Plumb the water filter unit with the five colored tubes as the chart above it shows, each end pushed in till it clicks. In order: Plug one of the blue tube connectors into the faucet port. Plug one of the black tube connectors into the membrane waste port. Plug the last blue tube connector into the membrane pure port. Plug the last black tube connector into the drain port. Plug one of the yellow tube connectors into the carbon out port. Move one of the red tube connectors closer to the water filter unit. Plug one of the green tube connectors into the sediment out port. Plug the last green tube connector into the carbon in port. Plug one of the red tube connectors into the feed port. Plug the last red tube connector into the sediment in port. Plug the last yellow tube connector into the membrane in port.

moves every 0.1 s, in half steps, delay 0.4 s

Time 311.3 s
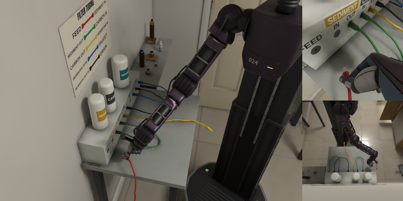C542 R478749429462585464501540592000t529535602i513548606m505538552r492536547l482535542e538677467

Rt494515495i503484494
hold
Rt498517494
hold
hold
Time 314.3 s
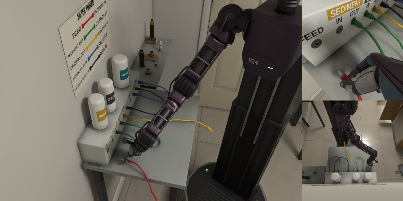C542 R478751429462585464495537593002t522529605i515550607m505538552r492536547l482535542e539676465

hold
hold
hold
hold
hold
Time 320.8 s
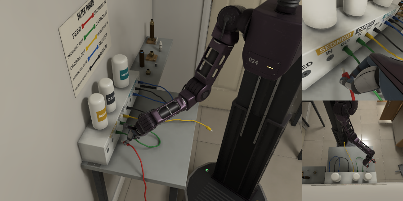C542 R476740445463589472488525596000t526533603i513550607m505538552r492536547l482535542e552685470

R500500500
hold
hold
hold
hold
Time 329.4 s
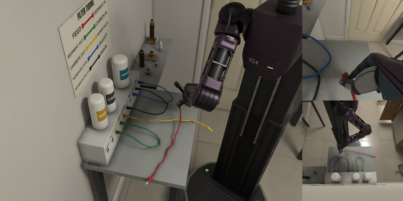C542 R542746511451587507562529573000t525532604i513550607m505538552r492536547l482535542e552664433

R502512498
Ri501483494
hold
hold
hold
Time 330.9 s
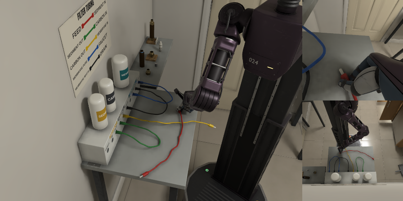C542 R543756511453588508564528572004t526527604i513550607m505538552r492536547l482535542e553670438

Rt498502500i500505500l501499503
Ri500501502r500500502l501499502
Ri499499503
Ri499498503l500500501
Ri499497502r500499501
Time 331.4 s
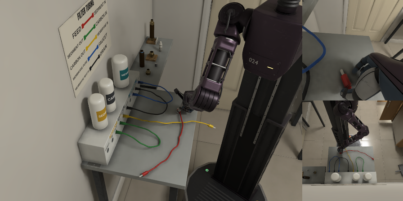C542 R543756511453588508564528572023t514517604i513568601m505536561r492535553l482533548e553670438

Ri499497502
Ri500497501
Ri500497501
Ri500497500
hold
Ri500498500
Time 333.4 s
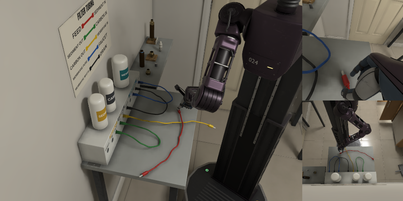C542 R542745508452587504554527580018t513518604i513561606m506536562r492533555l482533550e557663430

hold
hold
R496500502500500502500
R483500511500498506500
R463500520501496510500
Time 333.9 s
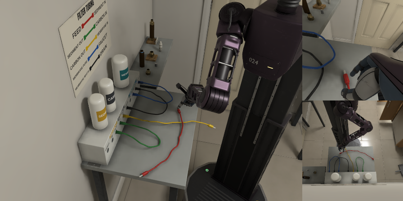C542 R541742507450587503550526583018t513518604i513561606m506536562r492533555l482533550e559663429

R446498528499494516500e506528524
R428496535499492522500e512536531
R416492538498488524500e517544541
R404488536496482526500e517548549
R394486527494476526500e522550559
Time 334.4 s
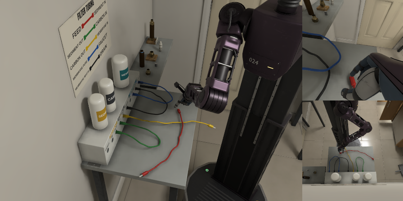C542 R536742510446584502547528583018t513518604i513561606m506536562r492533555l482533550e558664431

R389484515492470525500e528552566
R396488499489462521500e533552574
R404494478487456515500e537550582
R423502463486452505500e544548589
R456500475488456499500e553544601
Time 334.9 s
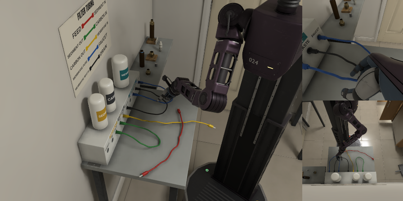C542 R511739518430571490527540588018t513518604i513561606m506536562r492533555l482533550e562675442

R490488503492466495500e562538614
R512470525494476494500e568528622
R518460531498484494500e566516626
R512458523502494494500e560502624
R507466510506502494500e554492619
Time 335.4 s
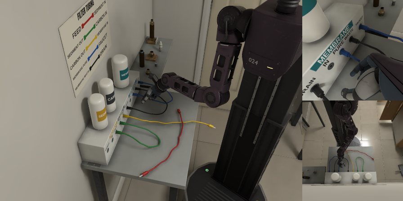C542 R493737513437564456491550586018t513518604i513561606m506536562r492533555l482533550e574689468

R508478493506506496500e547484611
R519490483504508496500e543476599
R529500476502508496500e538470590
R536508476502506496500e533470578
R538508475500504498500e528470564
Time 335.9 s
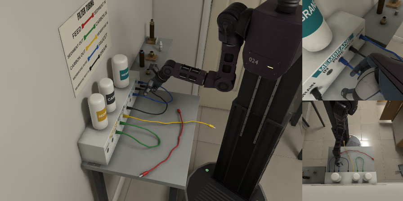C542 R496729517443569455490549587018t513518604i513561606m506536562r492533555l482533550e589689498

R531502478500504500500e521474551
R521494483502502506500e514480537
R511490485503502508500e512486525
R505492490500500506500e505492514
Re500496506
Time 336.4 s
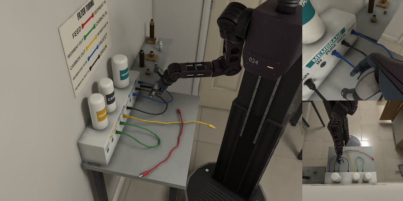C542 R503730513443571459496548588018t513518604i513561606m506536562r492533555l482533550e597684513

R500498496
hold
hold
hold
hold
hold
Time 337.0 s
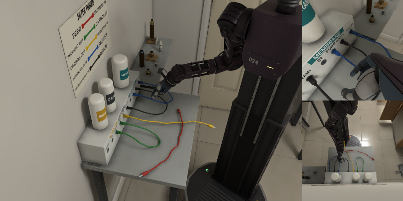C542 R505729510439569460495547588018t513518604i513561606m506536562r492533555l482533550e599680519

R500500496
hold
hold
R500500498
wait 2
R500500472504500506500t499502500i500497499e498500502
R500500444507498512500t500507499i501491498m500500499r500500499l500500499e494502500
R500502408511492515500t500503500i500496500m499500500r500501500l501500500e486506495
R498504384515488517500t500499501i500502501m500500501l500500501e484518467
R498506372517486515500m500500501r500500501l500500501e486528439
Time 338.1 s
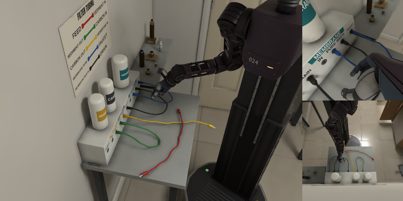C542 R505729510439569460495547588018t513518604i513561606m506536562r492533555l482533550e599680519

R500506370517484511500t500498500e476528441
R500506372517482509500e466526446
R498506374516482505500e466526436
R496506374518480501500e467524424
R498506372520478497500e465518418
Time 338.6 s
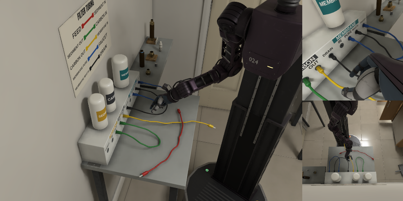C542 R505730484434565463482535592016t513519605i513559606m505536562r492534556l482533550e597684512

R498506372522478493500e460514416
R498508374521478491500e449508417
R496516374523478488500e437502418
R496526380525478488500e434494414
R498542404523480490500e443490426
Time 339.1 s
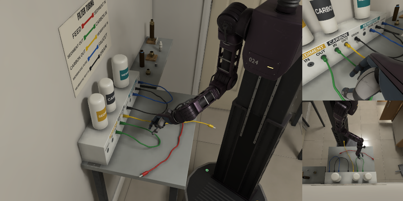C542 R504732452439570463465519592016t513519604i513559606m505536562r492534556l482533550e588690495

R500554432518484495500e454488441
R502554464512490497500e469490462
R503544486506494498500
R504526496502496498500
hold
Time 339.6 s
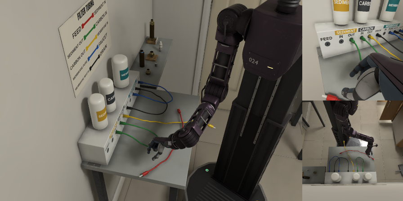C542 R503741422453583470449502586016t513519604i513559606m505536562r492534556l482533550e571689471

hold
hold
hold
hold
R502500502
hold
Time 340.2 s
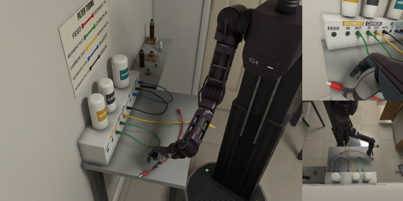C542 R503747420454584470446501584016t513519604i513559606m505536562r492534556l482533550e569688468

R502500500
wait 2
R491508491502498502500t500501500i500498500
R479516483502496502500t500508499i500492498m500500499r500500499l500500499
R475526480t500501500i500498499m500501500l501500500
R477534481500496500500t501509498i501491498m500500499r500500499l500500499
R485534485500496500500t500498501i500503501m500500501r500500501l500500501
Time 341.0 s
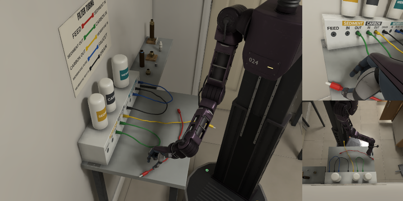C542 R503747421454584470446501584016t513519604i513559606m505536562r492534556l482533550e569688468

R493530492i499503501
R500522498e479488483
R500514500t500498500e481492491
Rl500500499
hold
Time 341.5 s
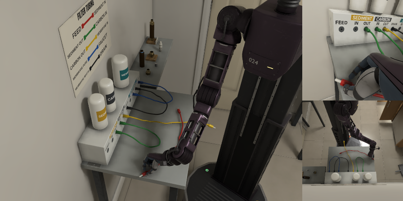C542 R497755416455584470444499583008t513524604i513554605m505536562r492534555l482533550e562685460

hold
Rt499505500i500495500
hold
Rt499505500i500495500
Rt499505500i501494500
Rt499505500i501494500
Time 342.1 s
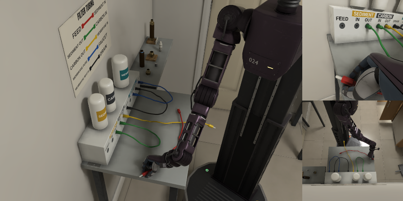C542 R497757416455584469444500583013t513521604i513556605m505537563r492534556l482533550e559683457

Rt499501499i500498499
Rt500511496i502489496m500500498r500500498
R500502498t501521492i503480491m500500497l501500498
Rt502524490i504479490r500500497
Rt501520492i500481491m500500497l501501498
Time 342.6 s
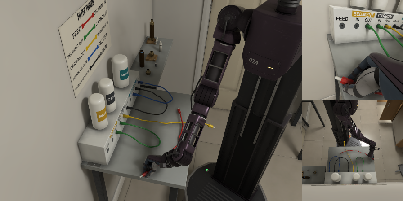C542 R497757416455584469444500583005t514526605i513550606m505537563r492534556l482533550e559683457

Rt503522491i498479489m500500497r500500498l501500498
Rt504524490i501477488r500500498
R502498500t504525489i500475487m500500497r500500498l500500498
R502486500500502500500t505525489i504476488r500500498l500500498
R502470500496504498500t504522491i504479490m500500497r500500498
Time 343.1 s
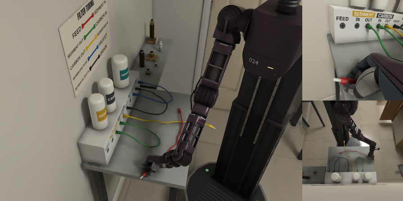C542 R497757416455584469444500583002t513528604i518549605m505537559r492534553l483533548e559683457

R498448504492510495500t503515495i502487495r500500498l500500498
R494438506488512493500t502512496i502490496m500500498r500500498
R496456504492510495500t502513496i502488496m500501498r500501498l500501499
R500482502496504498500t502515494i503485494
Rt501513496i502487495
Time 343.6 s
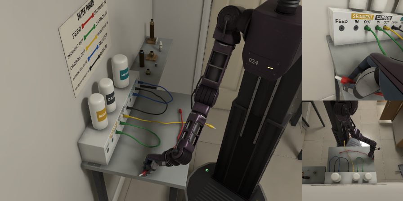C542 R497752417455584469447503584003t514527604i513549605m506537555r492533550l482533545e561685462

Rt501511497i502488496r499501499l500501499
hold
R500496500498502500500
R490478505488512495500r500501499l500501500
R481460513475522488500
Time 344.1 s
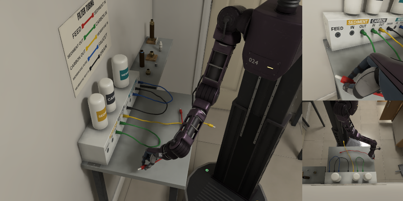C542 R496746417456584467450508586004t515528604i514550605m506538553r492534548l482534543e562686465

R475460518467528484500
R473470520465530486500t501513495i501487495
R471480520465530488500t501516494i502485494
R469484520467532490500t501514495i502487495
R467488522470534494500t501511497i502489496
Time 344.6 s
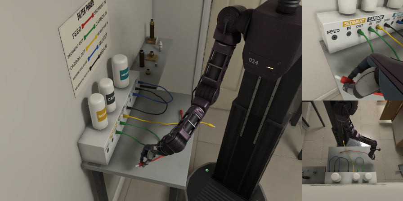C542 R494741419457582462460521589004t515527605i514550605m506538553r492536547l482535543e562687466

R465492522474538498500i501488496
R460498525480542499500e477492491
R456504525486544501500e467486484
R450512525488540501500t501512496
R449516523490532501500
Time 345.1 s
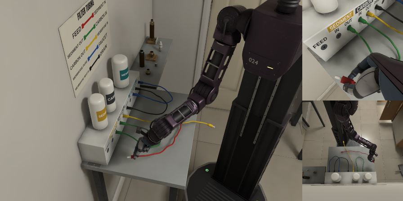C542 R484736425449572452492551585004t514527604i514550605m506538553r492536547l482535543e560687468

R457518517492520503500t501513496i502487495
R467516512496512502500t502515495i503484494
R484508505498506500500t502518493i503482492
Rt502516494i503484493
Rt501511497i502489496
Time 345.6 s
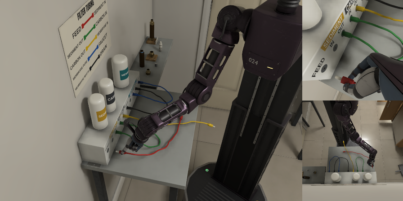C542 R471739431436567462517560578004t514527604i513550606m506538553r492536547l482535543e551682464

hold
R502500500
Rt502512496
hold
R500498500
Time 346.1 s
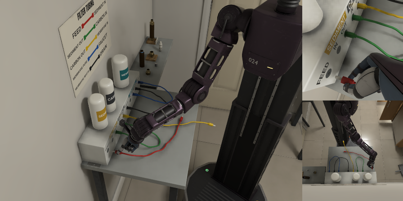C542 R469740432435566463519561577004t514527604i513550605m506538553r492536547l482535543e548681463

R492500503498504498500
R484500505498508496500
R482498505500506496500
R486498503
R488498503
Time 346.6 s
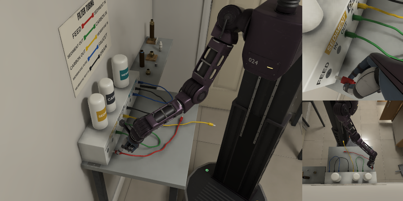C542 R468741432435566463519561577004t514527604i513550605m506538553r492536547l482535543e548681463

R488498505
R490498503
R492500501
R492498501
R492498503t503514495i503486494
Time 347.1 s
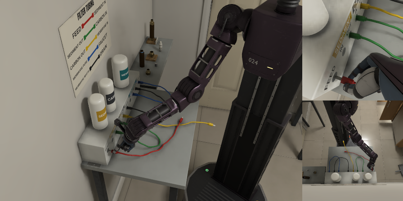C542 R464741433435568465523561576004t514527604i513550605m506538553r492536547l482535543e543678461

R488496503t503516494i503483493
R486496501t504518493i503480491
R488496501t505520492i504477490
Rt505522491i504475488
Rt505523490i504474487
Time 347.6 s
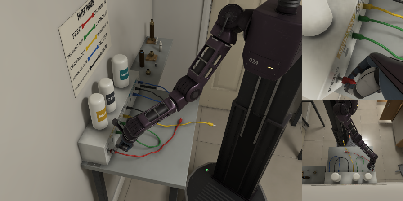C542 R463741433435568465523561576003t513528604i514550605m506538553r492536547l482535543e541676461

hold
hold
R498498500t503512496i503487495
R502498500t499500500i500499500
Rt500498500i500502500
R502500500t500496500i499503500
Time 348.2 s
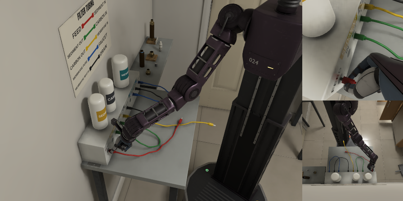C542 R461741434435568465523561576003t513529604i513550605m506538552r492536547l482535543e540675460

R512500495500496500500
R524500492500490498500
R528498492500490498500i500501500m500499504r500500502l500499503
R524498494500492498500m500500503r500499503
Ri500501500m500498504l501497503
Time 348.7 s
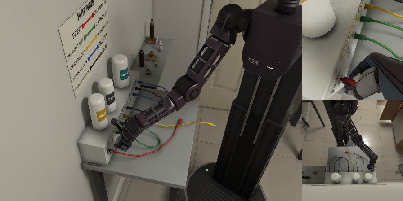C542 R461741434435568465523561576007t512525604i513553605m506538553r492536547l482535543e540676461

Rm500500505r500499505l500499503
Rl500500503
Rm500500504
Rm500500502r500500502
Rt500504501i500494500m500500502r500499502l501499502
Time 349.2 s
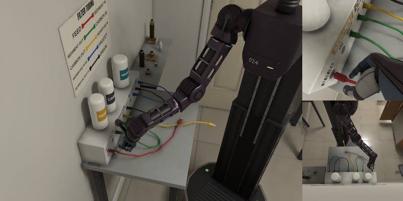C542 R466741432439569461519561577009t512524604i513555606m506536557r492534550l482533546e545679462

hold
Rt500504500i500494500
Rt500506500i501494500
Rt500506500i500499500
Rt500505500
R502498498t500502499i501495499
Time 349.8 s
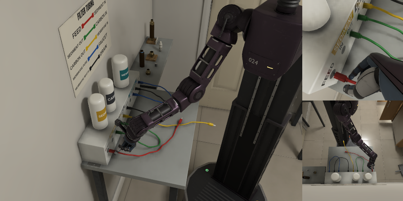C542 R466741432439569461519561577004t513527605i513551606m506536562r492533555l482533550e545679462

Rt501508497i502488497m500500499l500500499
Rt501510496i502485495m500500497r500500497l500500498
Rl501500498
R498498500m500500497l501500498
R492498501m500500497r500500498l501500498
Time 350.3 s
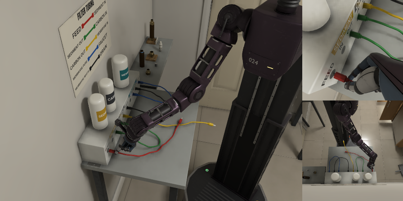C542 R466741432439569461519561577000t512532605i513550606m506537562r492533555l482533550e545679462

R484496503t501511496i502487495r500500498
R476492504t502513495i503484494m500500497r500500498l500500498
R472492506t502515495i503482493r500500498l500500498
R468492506t505516494i504479491m500500498r500500498
R468492504t506517493i503476489m500500498r500501498l500501498
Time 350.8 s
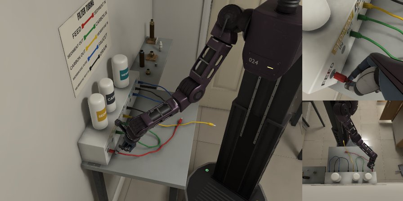C542 R466741432439569461519561577000t512532604i513547606m506537558r492533552l483533547e544679462

R472492502t505518492i501474488
Rm500501498
Rr500501499l500501499
hold
R480494501
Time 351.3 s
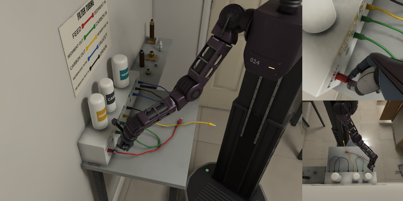C542 R463740433440570461520560577000t508535603i513550607m506537554r492533549l482533544e540676461

R486494501
R494496498r499501499l500501500
R500498498
R504498498
Rr500501500
hold
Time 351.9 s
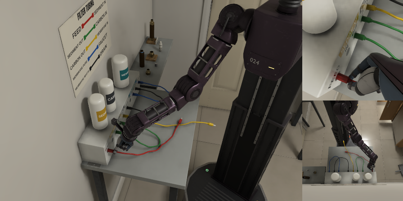C542 R463740433439569461520560577000t507535603i513550607m506538553r492535548l482535543e541676461

hold
Rt506515494i503478490m500500501
R502496498t505503498i501490495m500500502r500499503l501499503
Rt504489501i499505498m500499507r500498507l501498505
Rt503485501i498510499m499500507r500499505
Rt504484501i499511499m499499506
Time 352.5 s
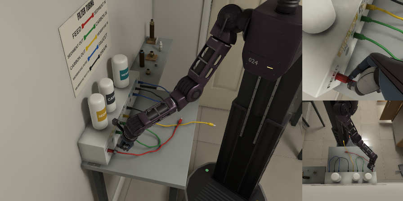C542 R463740433439569461519561577000t508535603i514549607m506538553r492536547l482535543e542678462

Rt501491501m500499503r500500502l500500501
Rt501497500i500502500m500500502l500500501
Rm500500501l500500501
Rt500501500r500500501l500500501
hold
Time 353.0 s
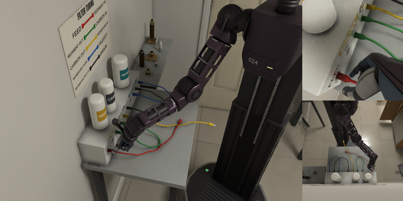C542 R463740432439569461519561577016t513520604i513559605m505537561r492535553l482533548e542678462

R508494503r500499501
R515482509500498500500
R527468512502494504500l500499501
R537452518507490510500
R545442519513486515500e557536544
R547438517515482521500e555532551
R545440513516480523500
